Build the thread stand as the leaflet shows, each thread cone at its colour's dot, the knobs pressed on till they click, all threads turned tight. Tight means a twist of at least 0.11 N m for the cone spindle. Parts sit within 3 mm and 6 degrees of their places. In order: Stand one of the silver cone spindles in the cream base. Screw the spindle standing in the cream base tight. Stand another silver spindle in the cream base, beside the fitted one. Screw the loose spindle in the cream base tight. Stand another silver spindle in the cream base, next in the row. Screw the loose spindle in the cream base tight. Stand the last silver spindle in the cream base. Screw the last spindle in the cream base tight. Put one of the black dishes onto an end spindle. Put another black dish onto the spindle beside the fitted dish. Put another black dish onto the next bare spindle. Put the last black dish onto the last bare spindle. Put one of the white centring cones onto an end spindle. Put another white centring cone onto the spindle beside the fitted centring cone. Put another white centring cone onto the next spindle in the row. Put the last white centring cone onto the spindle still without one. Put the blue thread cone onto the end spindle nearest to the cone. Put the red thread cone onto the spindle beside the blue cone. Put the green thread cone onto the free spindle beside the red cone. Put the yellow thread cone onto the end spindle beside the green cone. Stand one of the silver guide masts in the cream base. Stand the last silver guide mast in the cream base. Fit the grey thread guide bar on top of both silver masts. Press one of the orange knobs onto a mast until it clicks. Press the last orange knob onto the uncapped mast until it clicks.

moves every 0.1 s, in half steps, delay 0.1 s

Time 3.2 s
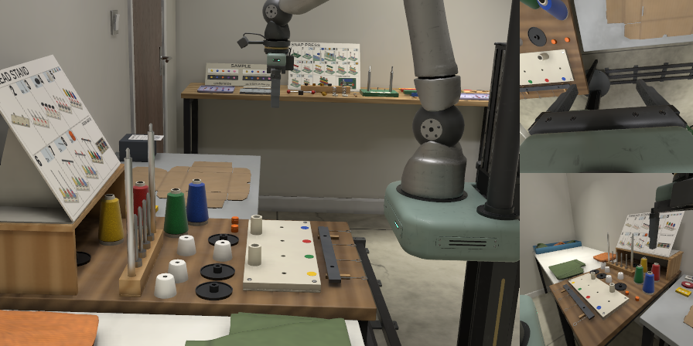C514 R510562669500600500502500600110e584472630

hold
R488504500
R470512500
R452508479
R441492449500500500491
R439480425
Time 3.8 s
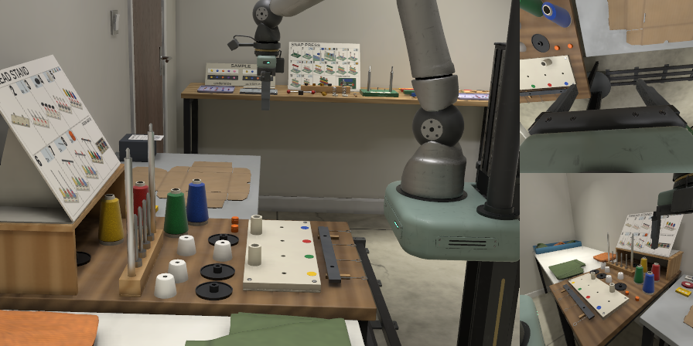C514 R502563666500600500502500600107e580473631

R441476417500500500489
R447474415500494500500
R449474413500486500487
R449474413500480500500
R451478413500476500486
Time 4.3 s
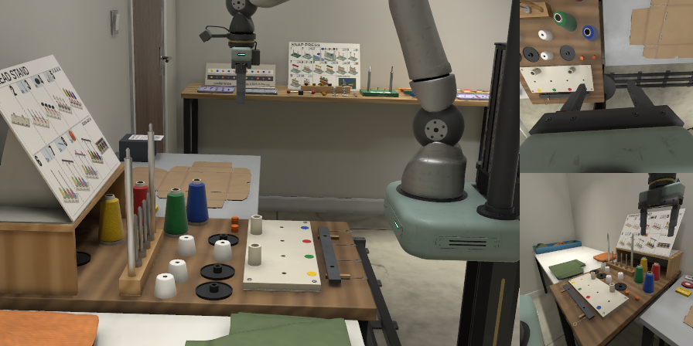C514 R488557645500600500497500600077e573474628

R451480411498472502500
R451480411498470502487
R451484409500466500500
R451488409500464500489
R451494409500464500500
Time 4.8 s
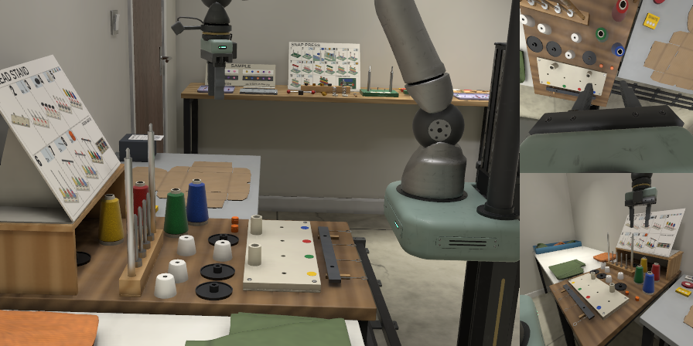C514 R473551618500600500466500594039e563478624

R451500409500464500490
R449508411500464500500
R449514413498464500497
R449526417498464502500
R449540421500466502500
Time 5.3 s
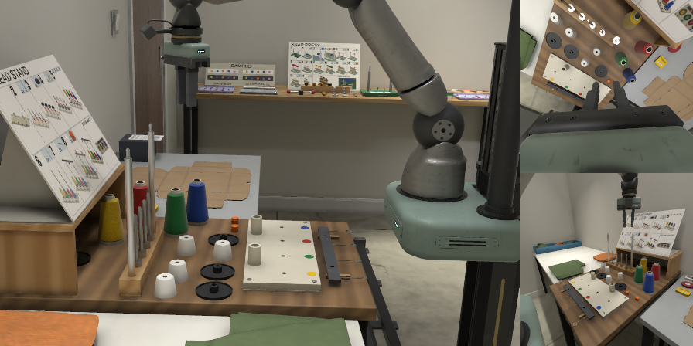C514 R459553593501600500436501576026e547487618

R451556431500468500500
R453572445500472500500
R459584461500476502500
R466592475500478502500
R472594488500484500500
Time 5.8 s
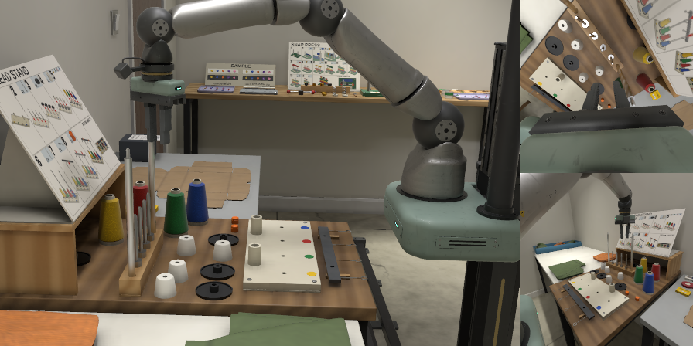C514 R446572577500600500417500556026e531503610

R476592500
R484578506
R490560508498500502500
R494536506
hold
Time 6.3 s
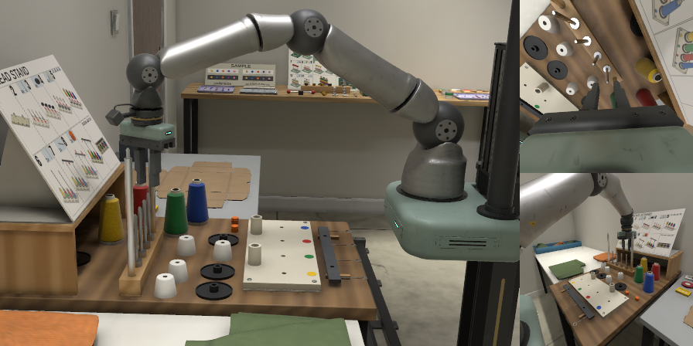C514 R441593578500600500414500551026e524513609

hold
hold
R500500500
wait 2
R500514500
R498530500
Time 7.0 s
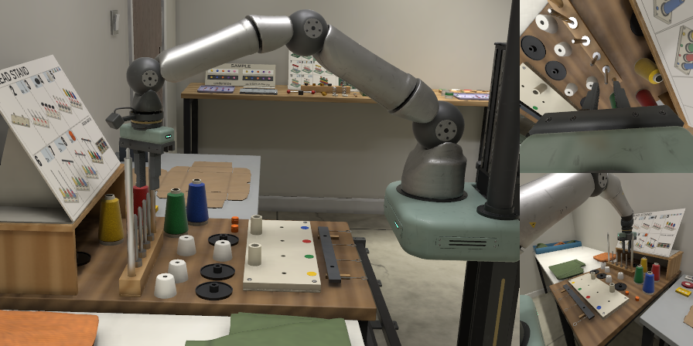C514 R441594578500600500414500551026e523513610

R498540500
R500540500
R500536500
R500530500
R500518500
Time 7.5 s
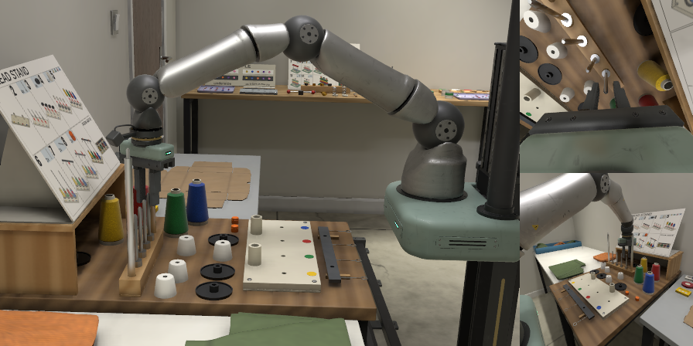C514 R441603578500600500414500551026e521517609

hold
hold
R500498500500500500474
hold
hold
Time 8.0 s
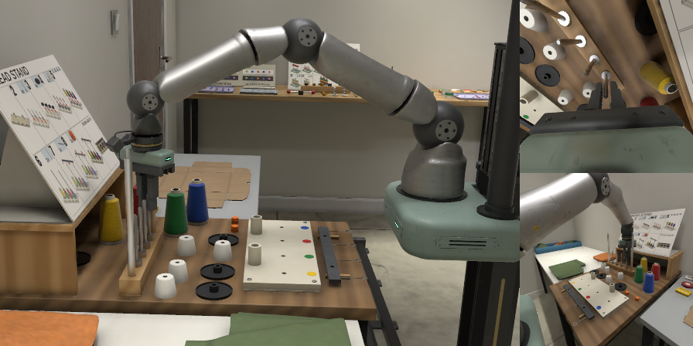C514 R441606578500600500414500551007e521518609

hold
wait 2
R500478500500498500500
R500454500500494500500
R500428500500480500500
R504412502500466500500
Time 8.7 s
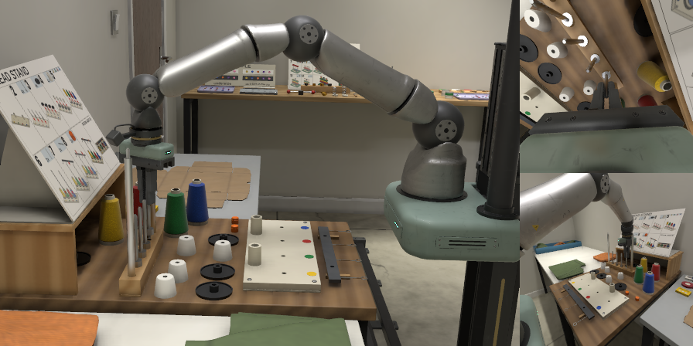C514 R441602578500600500414500550007e522516609

R524408510500452500500
R546414521500440500500e541438539
R570434531500432500500e557428553
R587460537500426500500e569424555
R595482539500422500500e573430553
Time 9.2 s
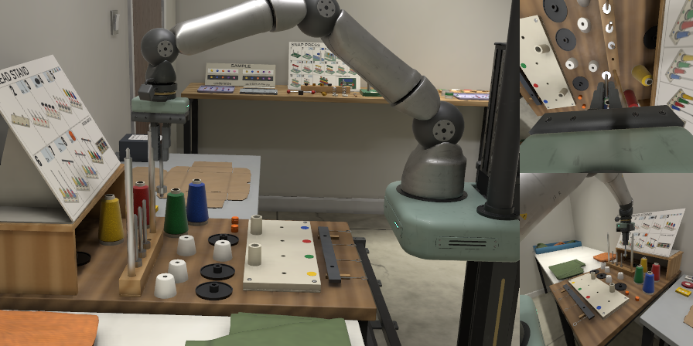C514 R450578582500600500400500502007e532501618

R597496541500418498500
R597508543500416498500
R595518543500416498500
R595526543500416498500
R593532543500418500500
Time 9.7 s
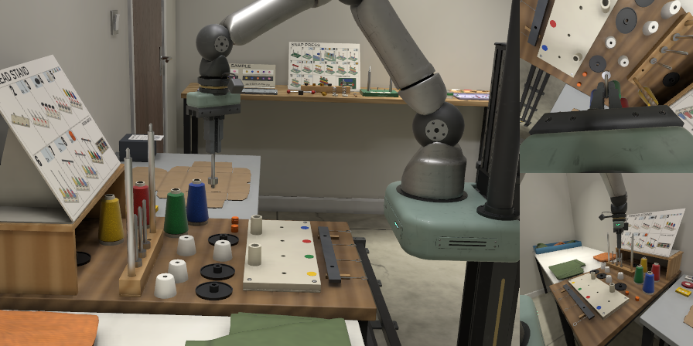C514 R475577593500600500423500436007e552485631

R589536543500422500500
R587542541500426498500
R583550541500432498500
R579554543500440500500
R565560541500454500500
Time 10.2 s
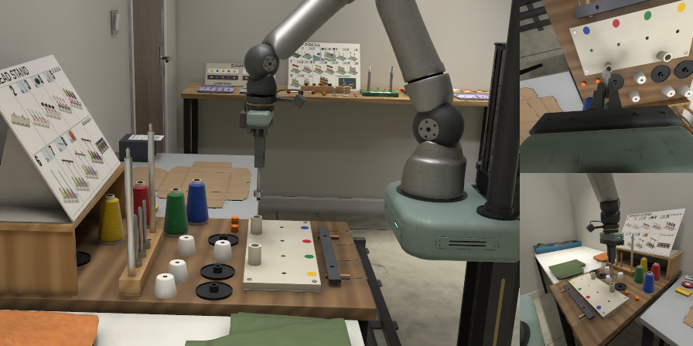C514 R502589606500600500493500400007e568478637

R551564537500468498500
R530556522500482498500
R512542510
R502522502
R500506500
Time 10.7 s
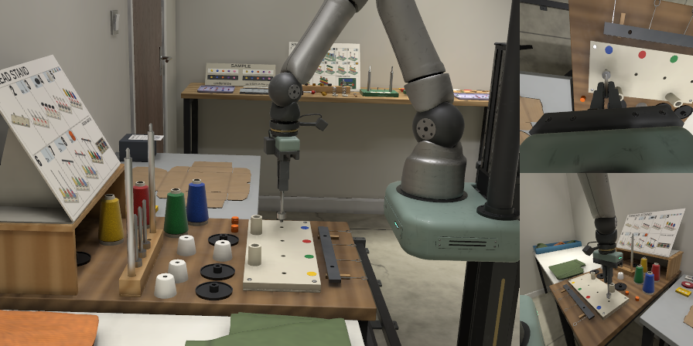C514 R514605613501600500520500402007e568479642

hold
hold
hold
R500502500
R500506500
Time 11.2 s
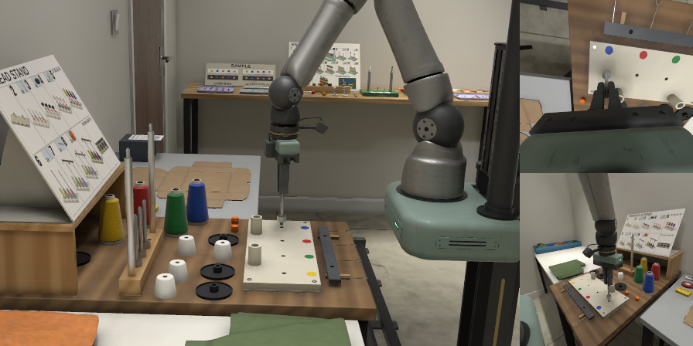C514 R514606613501600500520500402007e567480643

R500508500
R500508500
R500506500
R500506500
R500508500
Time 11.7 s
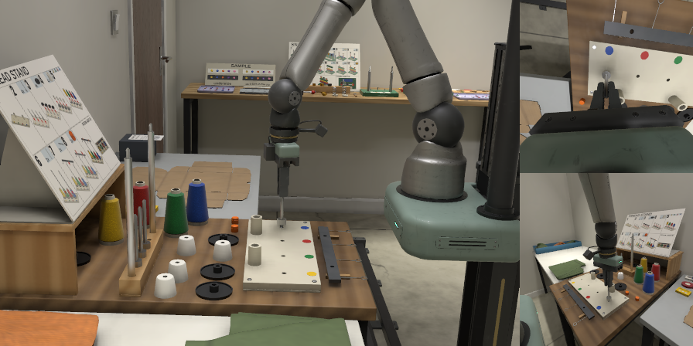C514 R514608614501600500520500402007e565480643

R500508500
R500506500
R498500500
hold
hold
hold
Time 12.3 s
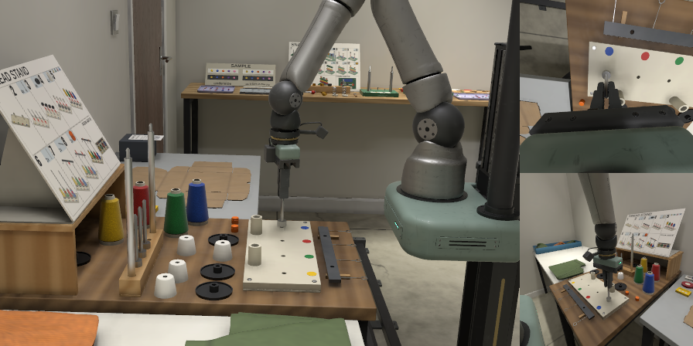C514 R514609614501600500520500402007e565481643

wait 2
R498500500500548502500
R498500500500598502500
R498500500500614500500
R498500500500614500500
R498500500502614500500
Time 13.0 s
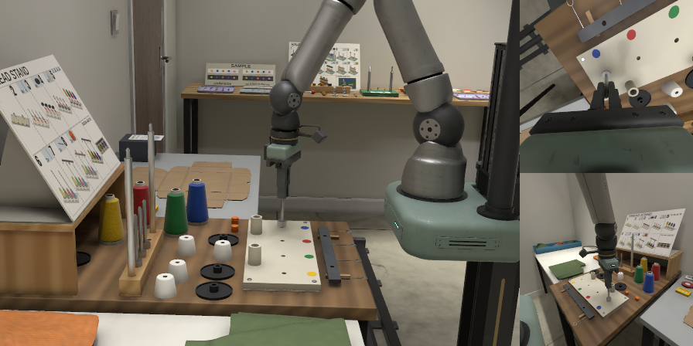C514 R514609613501600499462500407007e565479637

R498500500502614500500
R498500500500612500500
R498500500500612500500
R498500500502614500500
R498500500500614500500
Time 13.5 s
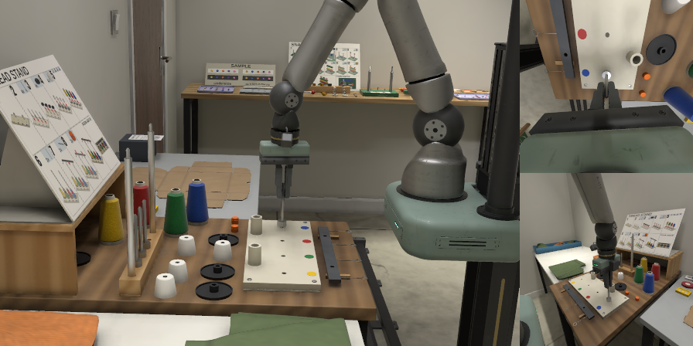C514 R514609613500600499400500502007e566477629

R498500500500614500500
R498500500500614500500
R498500500500614500500
R498500500500614500500
R500500500500614500500
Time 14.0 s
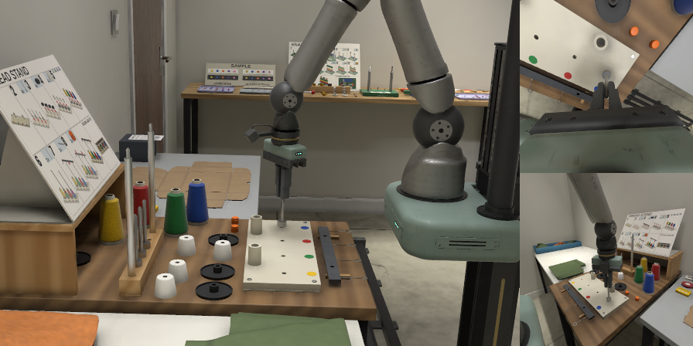C514 R514609613500600500456500590007e567477622

R500500500500614500500
R500500500500612500500
R500500500500612500500
R500500500500612500500
R500500500500614500500
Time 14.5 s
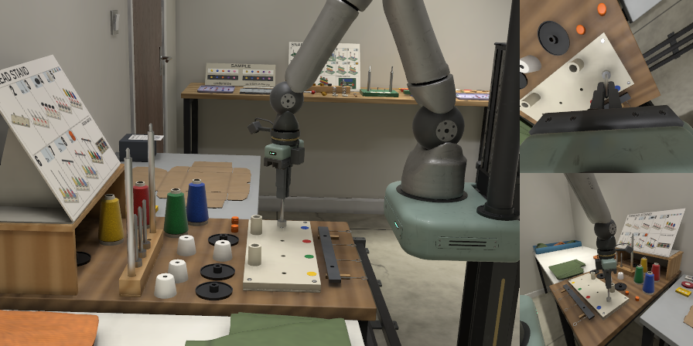C514 R514609614500600500559500581007e567476616

R500500500500614500500
R498500500500612500500
R498500500500612500500
R498500500500614500500
R498500500500614500500
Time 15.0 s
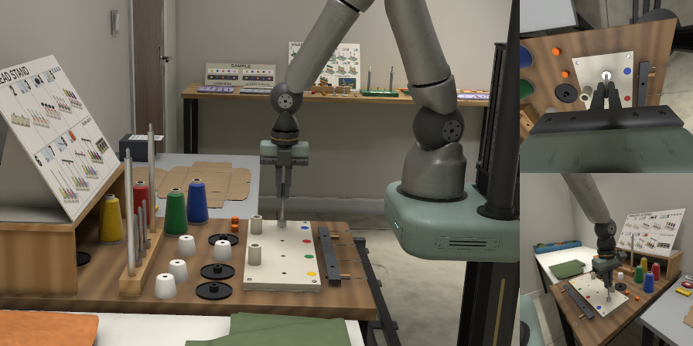C514 R514609614500600501599500484007e567477609

R498500500500614500500
R498500500500614500500
R498500500500612500500
R498500500500612500500
R498500500500606500510
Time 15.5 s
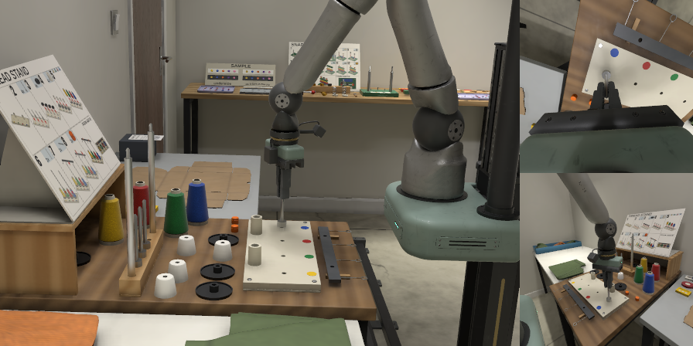C514 R514609614501600500532500405007e567478603

R498500500500566500508
R498500500500522500500
hold
hold
hold
R500500500500452500500
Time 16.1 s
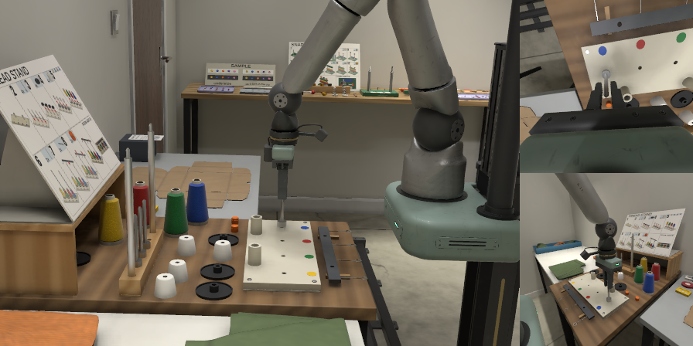C514 R514609614501600500492500400015e567479599

R500500500500402500500
R500500500500388500500
R500500500500388500500
R500500500500386500500
R500500500500386500500
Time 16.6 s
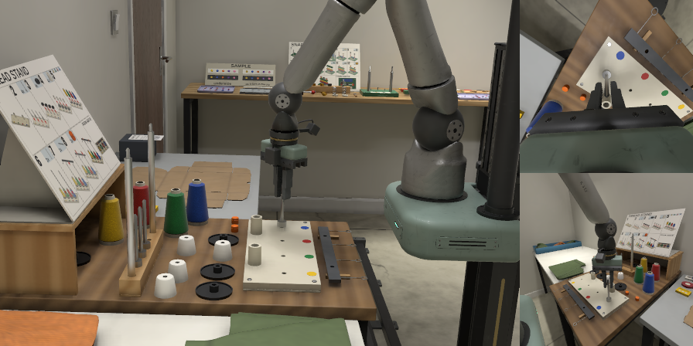C514 R514609614501600501574500432015e567478604

R500500500498388500500
R500500500498388500500
R500500500500386500500
R502500500500386500500
R500500500500386500500
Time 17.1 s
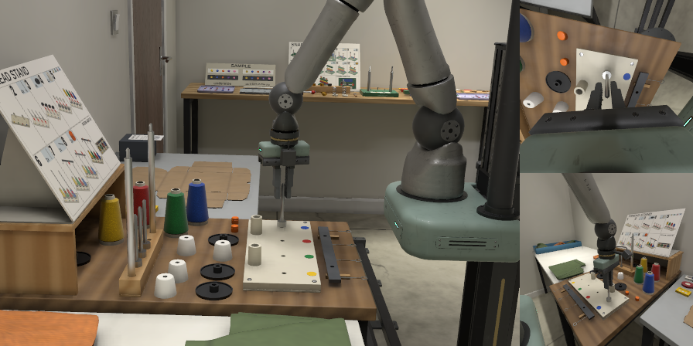C514 R514609613500600500594500535015e567477611

R500500500500388500500
R500500500500388500500
R500500500500386500500
R500500500500386500500
R500500500500388500500
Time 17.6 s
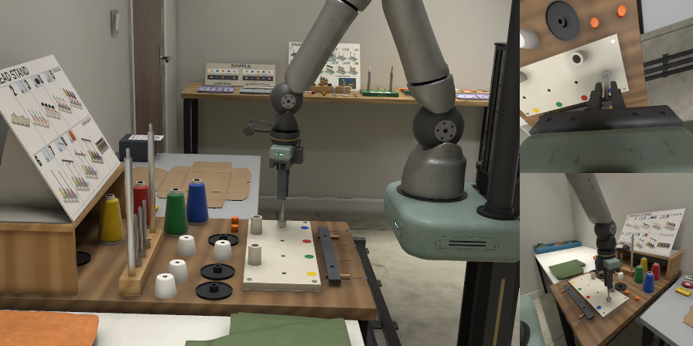C514 R514609613499600500512500599015e567476617

R500500500500388500500
R500500500500388500500
R500500500500386500500
R500500500500386500500
R500500500500386500500
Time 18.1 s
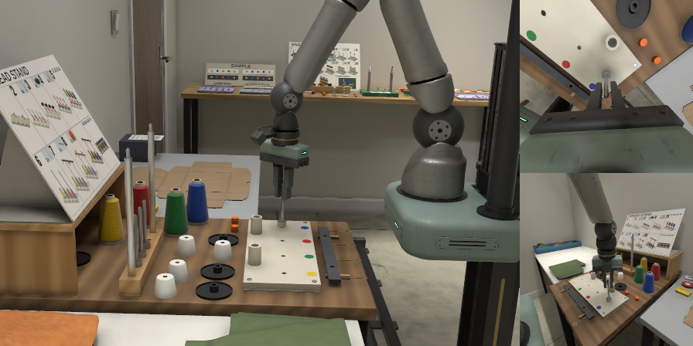C514 R514609613500600500417500556015e567477623

R500500500502388500500
R500500500502388500500
R500500500500386500500
R500500500500386500500
R500500500500388500500
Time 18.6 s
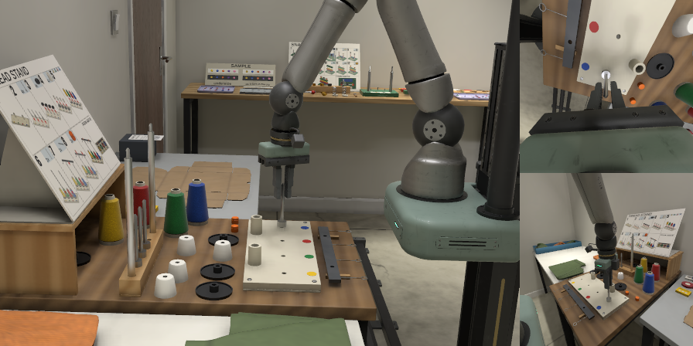C514 R514609614500600500412500452015e566478630

R500500500500388500500
R500500502500388500500
R502502500500386500500
R500502500500394500485
R500500500500436500500
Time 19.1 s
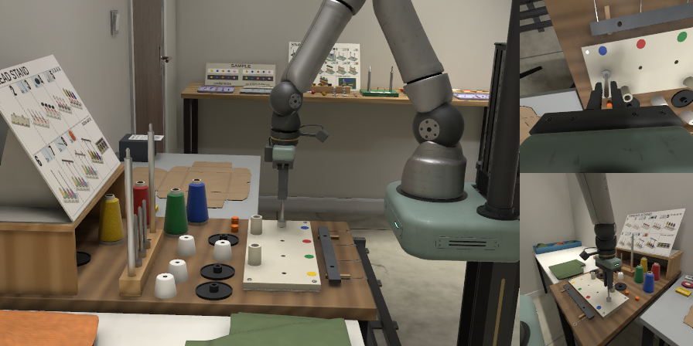C514 R514609614500600500501500400014e565479639

R500500500500480500500
hold
hold
hold
R500500500500548500500
R500500500500596500500
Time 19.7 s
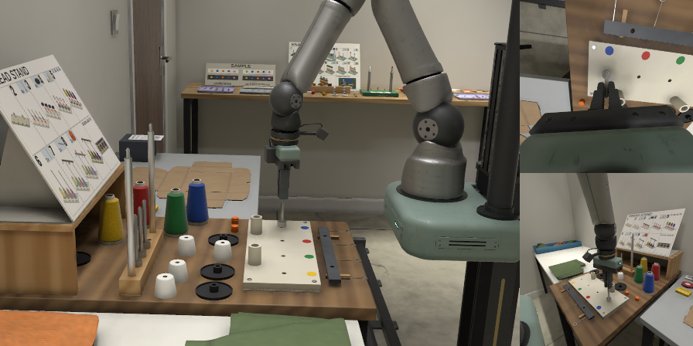C514 R514609614500600500514500401007e565480641

R500500500500612500500
R500500500500614500500
R500500500500614500500
R500500500500612500500
R498500500500612500500
